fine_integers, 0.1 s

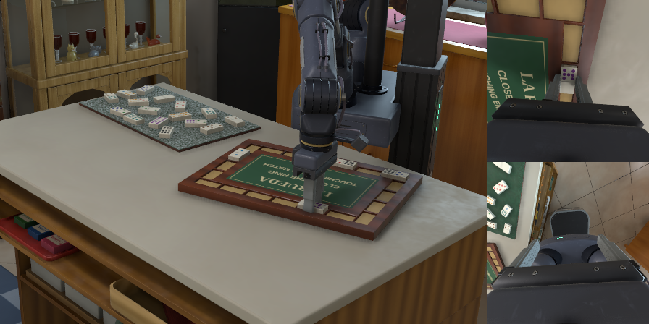R 308 3 316, 0 0 -100, 0 -100 0, 110. L -79 765 32, 0 0 -100, 13 99 0, 27. Base. Camera -447 2178 713, 32 -87 -38, -93 -35 3
30808,338,31621,31397,1,-24,11000,-7908,76486,3245,2048,31338,-4,2672,0,0,0

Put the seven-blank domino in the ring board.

30804,340,31628,31407,1,-20,11000,-7900,76478,3248,2053,31365,25,4172,2,-3,0
